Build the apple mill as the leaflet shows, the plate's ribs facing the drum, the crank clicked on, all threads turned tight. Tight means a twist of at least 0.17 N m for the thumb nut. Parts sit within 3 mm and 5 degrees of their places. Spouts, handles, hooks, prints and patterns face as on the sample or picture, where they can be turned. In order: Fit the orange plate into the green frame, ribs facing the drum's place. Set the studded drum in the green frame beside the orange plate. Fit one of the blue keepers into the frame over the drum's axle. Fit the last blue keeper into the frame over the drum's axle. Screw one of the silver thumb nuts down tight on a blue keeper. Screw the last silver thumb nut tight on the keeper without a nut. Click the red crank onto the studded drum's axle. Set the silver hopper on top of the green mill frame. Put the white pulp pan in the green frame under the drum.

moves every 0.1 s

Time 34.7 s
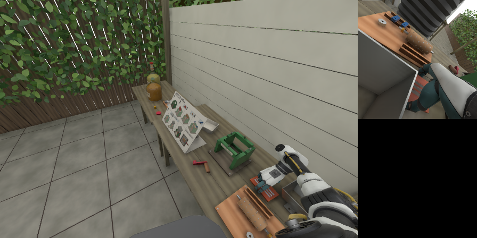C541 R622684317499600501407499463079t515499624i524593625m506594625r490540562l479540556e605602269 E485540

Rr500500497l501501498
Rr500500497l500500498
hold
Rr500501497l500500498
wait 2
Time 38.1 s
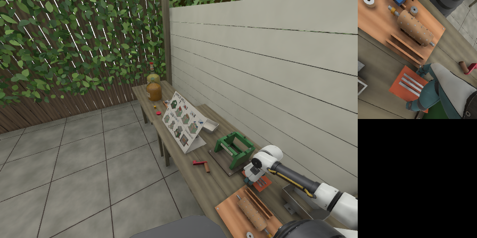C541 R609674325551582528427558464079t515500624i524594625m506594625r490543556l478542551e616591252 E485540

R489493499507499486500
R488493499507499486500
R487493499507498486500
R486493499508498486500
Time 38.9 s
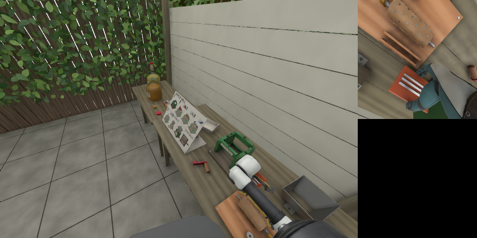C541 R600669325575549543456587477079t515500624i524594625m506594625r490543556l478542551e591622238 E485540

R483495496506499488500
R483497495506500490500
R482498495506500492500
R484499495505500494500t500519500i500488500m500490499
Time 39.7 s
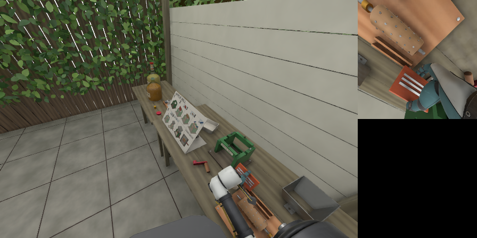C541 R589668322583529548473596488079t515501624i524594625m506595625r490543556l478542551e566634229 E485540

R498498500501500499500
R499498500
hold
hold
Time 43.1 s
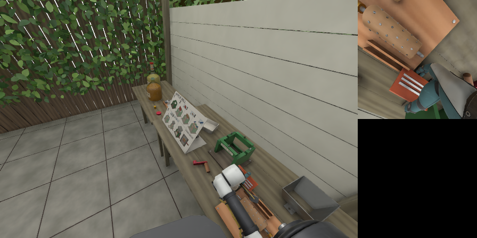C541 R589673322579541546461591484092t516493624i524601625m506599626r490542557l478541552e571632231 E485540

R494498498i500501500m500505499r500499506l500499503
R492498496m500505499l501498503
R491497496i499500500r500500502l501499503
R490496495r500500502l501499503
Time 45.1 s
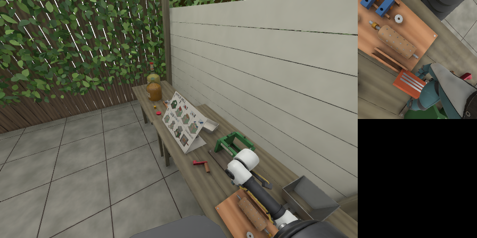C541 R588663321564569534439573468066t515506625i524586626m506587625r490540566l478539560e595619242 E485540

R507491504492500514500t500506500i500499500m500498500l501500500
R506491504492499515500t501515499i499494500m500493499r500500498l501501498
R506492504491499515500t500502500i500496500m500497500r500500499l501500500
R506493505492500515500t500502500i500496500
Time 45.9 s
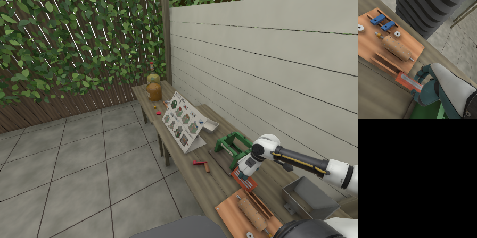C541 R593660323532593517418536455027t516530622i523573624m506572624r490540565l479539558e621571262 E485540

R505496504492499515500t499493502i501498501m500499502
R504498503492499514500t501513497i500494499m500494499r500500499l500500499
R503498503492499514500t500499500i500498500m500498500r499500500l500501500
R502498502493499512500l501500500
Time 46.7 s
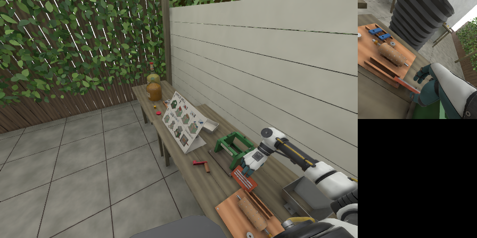C541 R594659325500600500413500450032t515523625i524570626m506570625r490540566l478539560e614590264 E485540

R499498499
R499499499500500500500
hold
hold
R499501499
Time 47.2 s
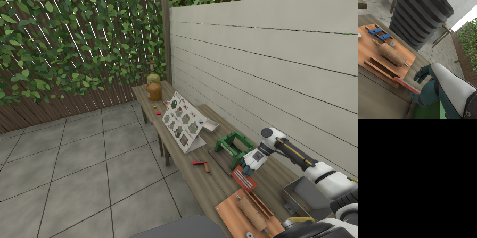C541 R594659325500600500413500450032t515523625i524570626m506570625r490540566l478539560e614590265 E485540

R500504499500499500500
R500509498
R500512499500499500500
R499514499
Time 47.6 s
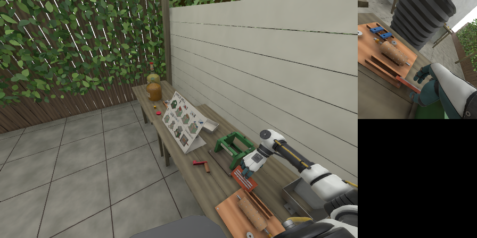C541 R595663325500600500414500449032t515523625i524570626m506570625r490540566l478539560e611594265 E485540

R499512499t500506500i500494500m500495500
R499508499
R499504499m500495500
R496500498t500506498i499497499m500498499r500500499l501500499
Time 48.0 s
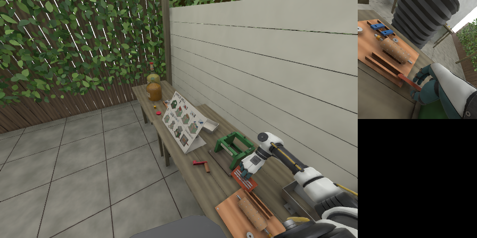C541 R595667325500600500414500449021t515528625i524565626m506565625r490540566l478539560e609598265 E485540

R495498498t500501500i500499500m500499500l501500500
R493496497
R491495495
R490495494
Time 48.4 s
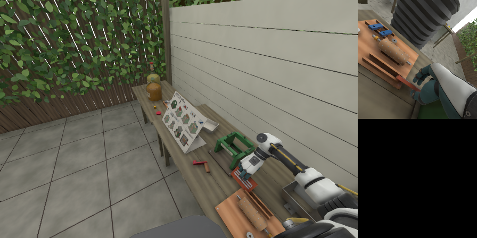C541 R592667324500600500414500449020t515529625i524564626m506564625r490540566l479539560e610597263 E485540

R490496494
R490496495
R490497496
R493498497
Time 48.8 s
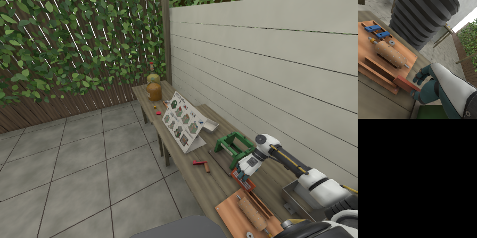C541 R588666322500600500414500449020t515529625i524564626m506564625r490540566l479539560e612595262 E485540

R495498497
hold
hold
hold
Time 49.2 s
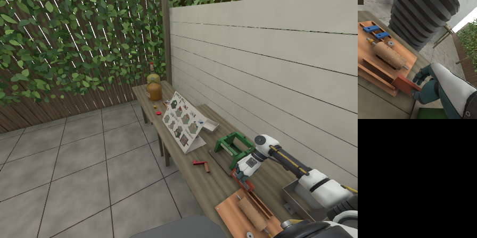C541 R587666321500600500414500449020t515529625i524564626m506564625r490540566l479539560e612595261 E485540

Rt500506500i500494500m500495500
hold
Rt500506500i500494500m500495500
Rt500506500i500494500m500495500
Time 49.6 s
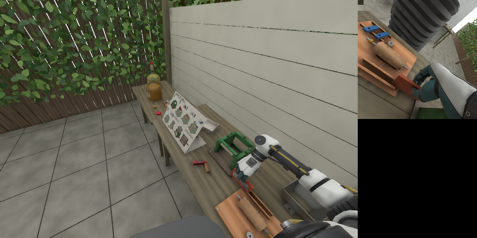C541 R587666321500600500414500449010t515534625i524559626m506560625r490540566l479539560e612595261 E485540

Rt500501500i500494500m500495500
Ri500499499m500495500
Rt500503499i499498499m500499500
Rt501515496i498494498m500497498l500500499
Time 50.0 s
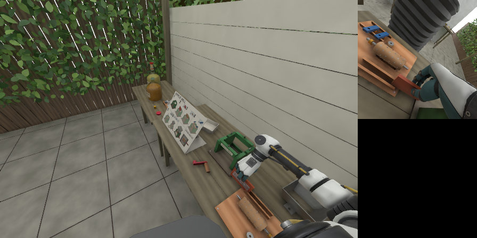C541 R587666321500600500414500449007t515534625i524556626m506555626r490540566l479539560e612595261 E485540

Rt502523492i498489497m499493496r500500497l500500497
Rt503528488i497485494m499489494
Rt502526489r500500497l501500497
Ri496485494r500500497l501501498
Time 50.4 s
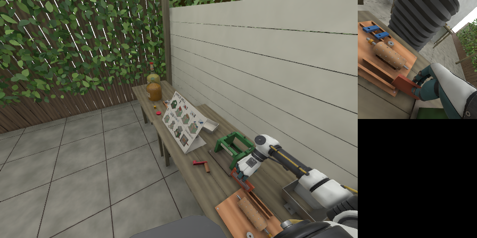C541 R587666321500600500414500449003t515537625i525555626m506556625r490540563l479539557e612595261 E485540

Rl501501498
Rt503526489r500500497l500500498
hold
Rr500501497l500500498
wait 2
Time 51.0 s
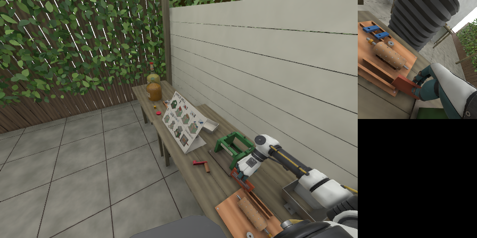C541 R587666321500600500414500449003t515537625i524555626m506556625r490541558l479540553e612595261 E485540

R499496500m499488494r499501498l500501498
R499494500
R499490500
R499486499r500502499l500501499
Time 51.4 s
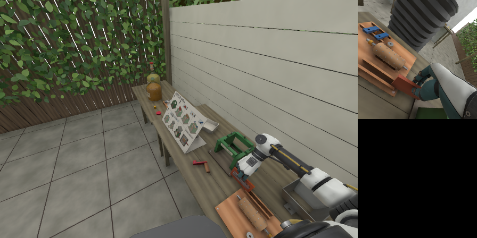C541 R587664321499600500414499449004t515537625i524555626m505556625r490541556l478541551e613593261 E485540

R499483499
R498480499
R495479500500502499500
R489479501499505498500
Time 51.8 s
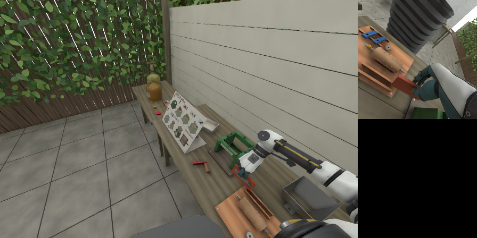C541 R586657321501600500413501451004t515537625i524555626m505556625r490543556l478542550e617584262 E485540

R478478505499510497500
R469476511500514497500
R460475516500518496500
R455475520500521495500
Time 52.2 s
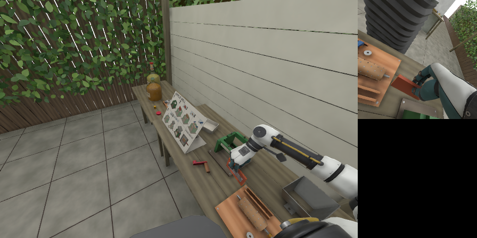C541 R573647326506600498405505470004t515537625i524555626m505556625r490543556l478542550e618581264 E485540

R456476521500523496500
R459476522500525496500
R465477522501526497500
R469478522502526498500
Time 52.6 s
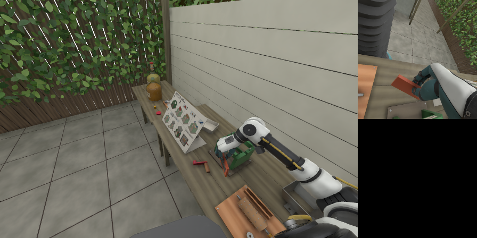C541 R558638335510599496401510506004t515537625i524555626m505556625r490543556l478542550e610595267 E485540

R474479521502525499500
R477480520502525500500
R482481519502525500500
R485482519502525500500
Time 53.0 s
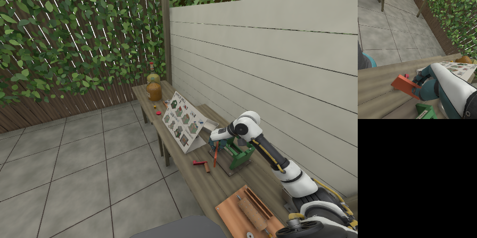C541 R549631344509599495409510541004t515537625i524555626m505556625r490543556l478542550e602605271 E485540

R488483518502525500500
R490484517502525501500
R493484517502525501500
R496484517502525502500
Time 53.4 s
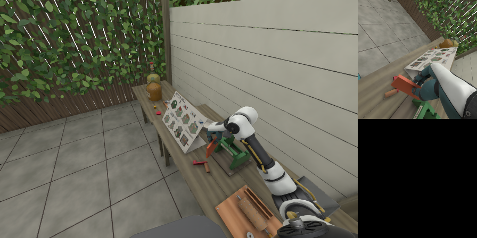C541 R546625352505600494430507571004t515537625i524555626m505556625r490543556l478542550e591613275 E485540

R499485516501525502500
R501487515501524502500
R502487514501524502500
R504488514501525502500
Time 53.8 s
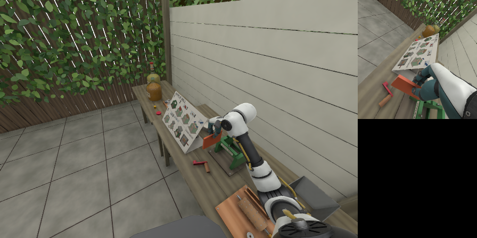C541 R547621358500600495455505589004t515537625i524555626m505556625r490543556l478542550e582618278 E485540

R507489513500525502500
R509490512500525502500
R510491511500525501500
R512491510500524501500
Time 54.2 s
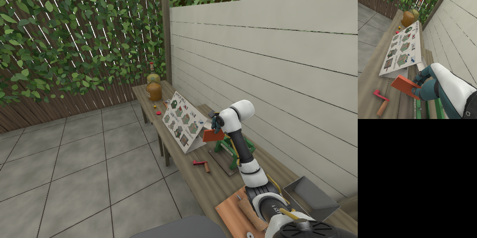C541 R551618364494600496494504600004t515537625i524555626m505556625r490543556l478542550e574620282 E485540

R513492510499524502500
R515493509499525502500
R517495507499525501500
R518496506498525500500
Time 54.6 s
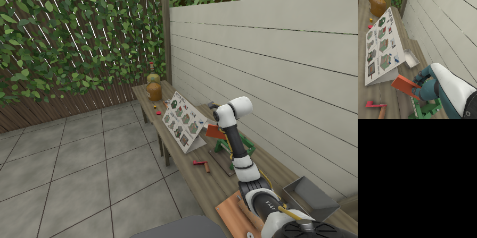C541 R557616367490599497526506597004t515537625i524555626m505556625r490543556l478542550e568620286 E485540

R519497504498524499500
R521499503498524499500
R522501501498525498500
R524503498498525497500
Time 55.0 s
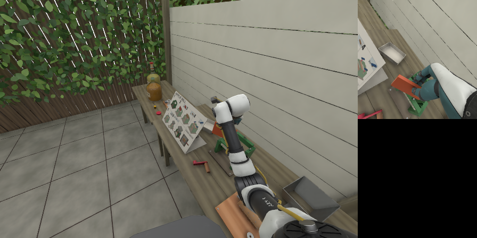C541 R567618369490599497562508578004t515537625i524555626m505556625r490543556l478542550e565618289 E485540

R524506495498524495500
R525509492498523493500
R522512491498520492500
R519515490499517491500
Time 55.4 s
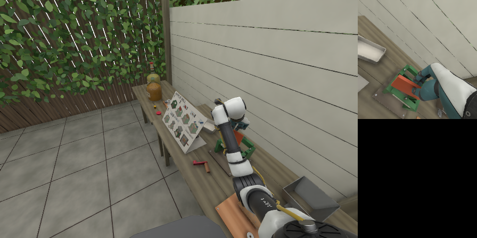C541 R578623367498600496583503555004t515537625i524555626m505556625r490543556l478542550e564619289 E485540

R514515491499513492500
R510514492499509494500
R505509495500505497500i496485493m500488493
R502506497
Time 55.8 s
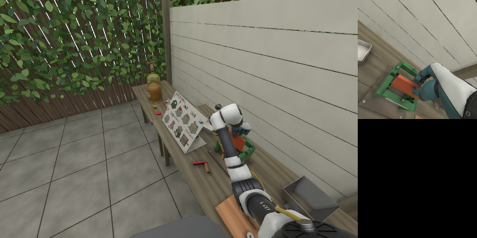C541 R582629364505600495589498545004t515537625i524555626m505556625r490543556l478542550e563622286 E485540

R500501498500500499500
hold
hold
hold
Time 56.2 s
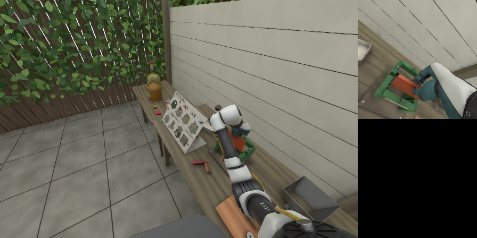C541 R582630364506600495589497545003t514537625i523555626m506556625r490543556l478542550e563622285 E485540

hold
hold
R499496498
hold
hold
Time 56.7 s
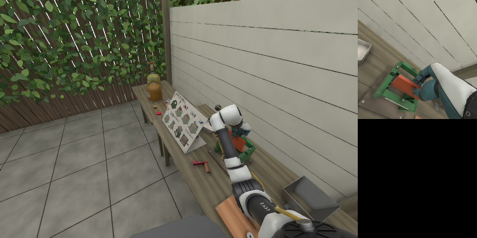C541 R582630364505600495589497545003t514537625i523555626m506556625r490543556l478542550e563622285 E485540

hold
R499498499
R499499498
R499501498
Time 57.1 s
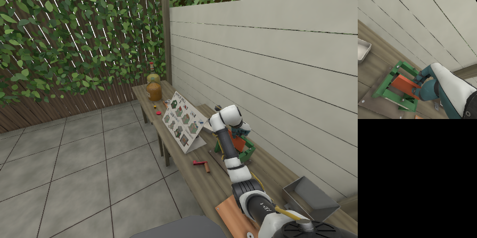C541 R582630364506600495589497545003t514537625i523555626m506556625r490543556l478542550e563622285 E485540

R499502499
R499503499
R499503498500499501500
R499502499
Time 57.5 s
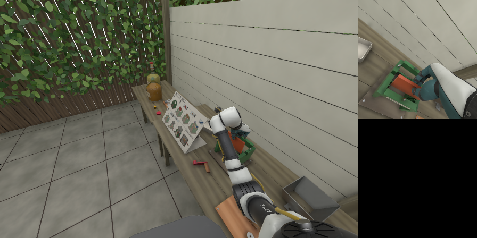C541 R582633364505600495589498546003t514537625i523555626m506556625r490543556l478542550e563623284 E485540

R498501500
R497501501
R497500502
R497500502
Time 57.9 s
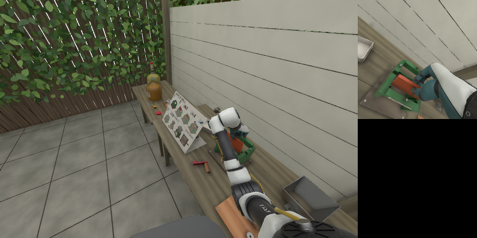C541 R581634365505600495589498546003t514537625i523555626m506556625r490543556l478542550e562623284 E485540

R498501501501500500500
R499502499
R500502497501500500500
R501502496502500501500
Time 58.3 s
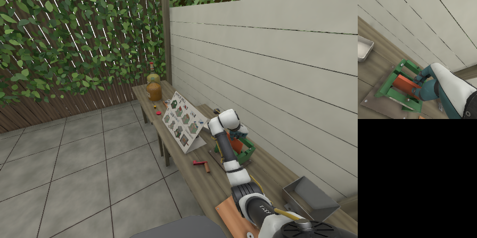C541 R581636365504600497589498546003t514537625i523555626m506556625r490543556l478542550e562624283 E485540

R501502496503500501500
R501502496503500501500
R500501496502500501500
R501501496502500501500
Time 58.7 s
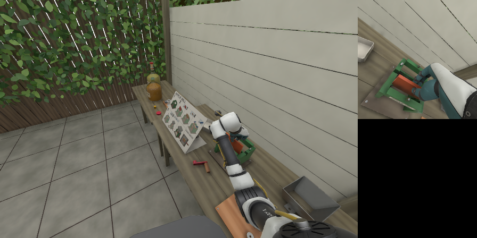C541 R582638364503600500589498546003t514537625i523555626m506556625r490543556l478542550e564625280 E485540

R501501497502500501500
R500500497502500501500
hold
hold
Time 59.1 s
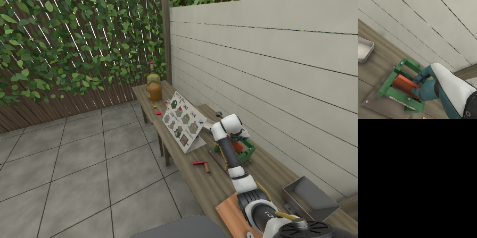C541 R582639363501600502589498546004t515537625i523555626m506556625r490543556l478542550e566626278 E485540

Rt504525490i498486495
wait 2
R500499499
R500503498
R500507497501500501500
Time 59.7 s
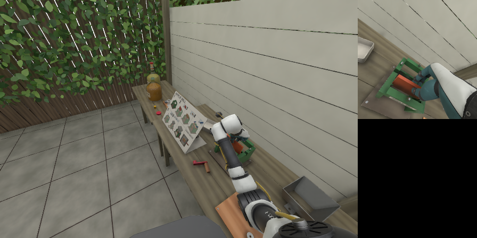C541 R583640363501600502589498546004t515537625i525555626m506556625r490543556l478542550e566626277 E485540

R499510497
R500511498500500501500
R500511499499500503500
R500510500497500507500
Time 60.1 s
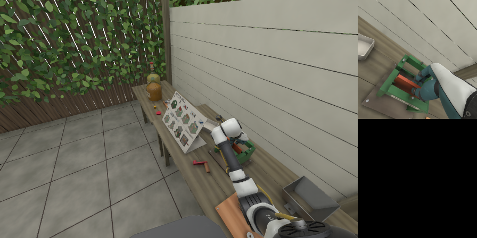C541 R583646363499600502589500546004t515537625i525555626m506556625r490543556l478542550e567626275 E485540

R500509500495500509500
R500507499495500508500
R500505499497500506500
R499503499
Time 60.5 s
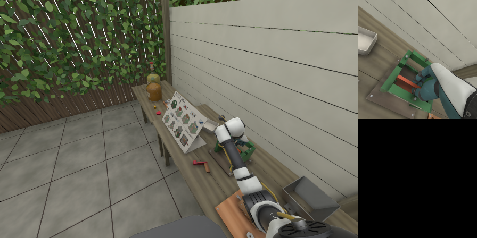C541 R583650363489599497588512545004t515536625i525555626m506556625r490543556l478542550e571624276 E485540

R499501498
hold
hold
R498497499
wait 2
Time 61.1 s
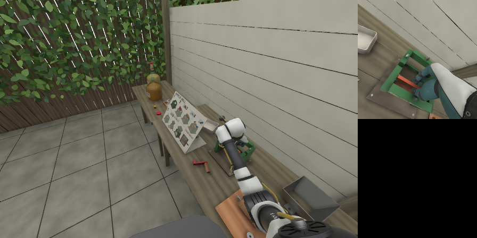C541 R583651363487599496588513545004t515536625i525555626m506555624r490543556l478542550e571625276 E485540

R498498499t501514495i498493497m500494497
Rt500499500i500499500m500499500
Rt500498500i500502500m500502500
Rt500496500i500504500m500504500
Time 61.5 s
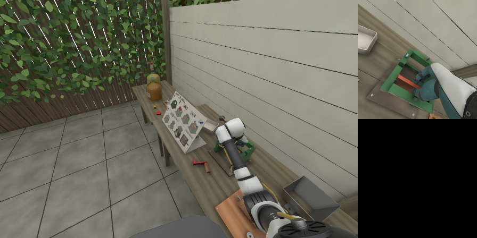C541 R583651363487599496588513545007t515535625i525557627m506558625r490543556l478542550e571625276 E485540

Rt500492500i501510499m500508500r500499502l500499501
Rt500492500i500510499m500509500r500497503l501498505
Rt500491500i499506499m500504500r500498506l500499504
Rt500491500i498500500m500499500r500499504l501498504
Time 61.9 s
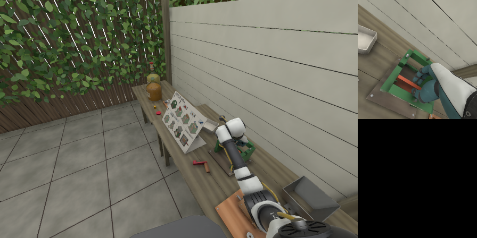C541 R583652363487599496588514545016t515534624i524566625m506565625r490540560l478540555e571624276 E485540

R498496498t500490500l501499504
R498493498i500498500r500500502l501499504
R498488498t499490501r500500502
R499482499t499490501i500499500r500500502
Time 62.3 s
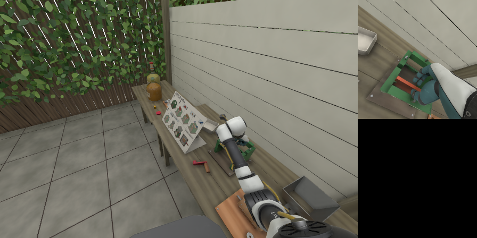C541 R583649363487599496588514545019t516530623i524564625m506563625r490540563l479539559e571624277 E485540

R500479499r500500502l500500501
R501478499t499495501r500500502
R501481500t499498501r500500502
R500486500t500504500
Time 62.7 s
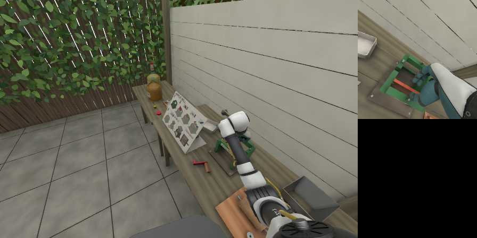C541 R584641364487599496588513545025t515523625i524563626m506563625r490540565l479539559e574622280 E485540

R499492499t500507500
R499495499
hold
hold
hold
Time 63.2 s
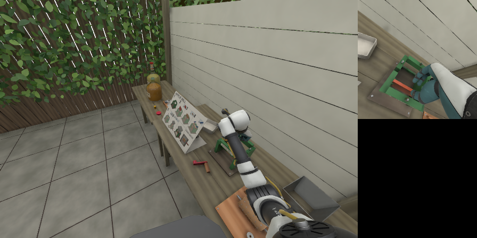C541 R584640364487599496588513545018t515530625i524563626m506563625r490540566l479539559e574621280 E485540

R499498500500498500500
R499498501499496500500
R499497502499492501500
R499496502499488502500
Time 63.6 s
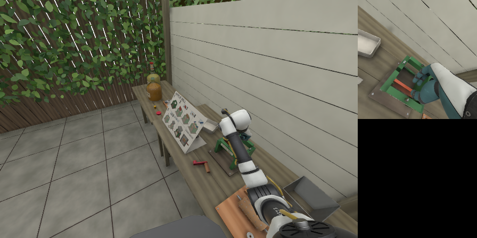C541 R584640364487599494585514550018t515530625i524563626m506563625r490540566l479539559e575621280 E485540

R499495503499484502500
R499495503499482502500
R500494502499481503500
R501494502499481503500
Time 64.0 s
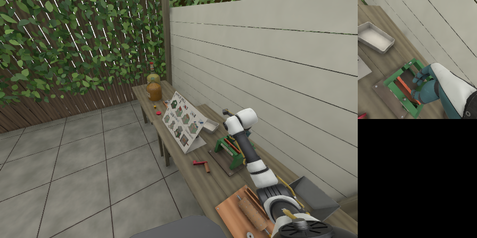C541 R584638366485598488567519572018t515530625i524563626m506563625r490540566l479539559e582617279 E485540

R502494501499481503500
R502494500499481504500
R502494498499480504500
R503493497499481504500
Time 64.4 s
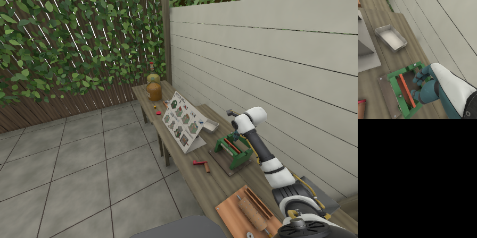C541 R585637366485597483546523586018t515530625i524563626m506563625r490540566l479539559e592611277 E485540

R504493496500481504500
R505494495500481504500
R505494494500481504500
R506494493500480504500
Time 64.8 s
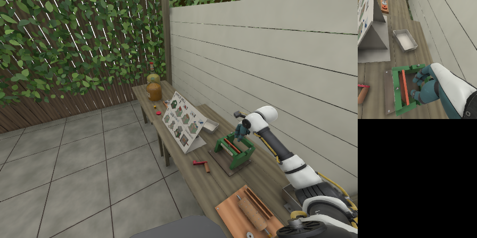C541 R587635363485596477516525596018t515530625i524563626m506563625r490540566l479539559e603601273 E485540

R506495492500480504500
R506496491500481504500
R507497489500481505500
R507497488500481505500
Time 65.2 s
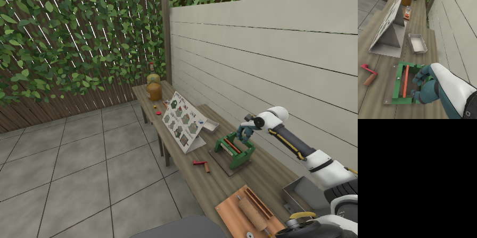C541 R590634360486595473490525596018t515530625i524563626m506563625r490540566l479539559e613588270 E485540

R507497488501481504500
R508498487501481504500
R508500485501481505500
R508501484501481505500
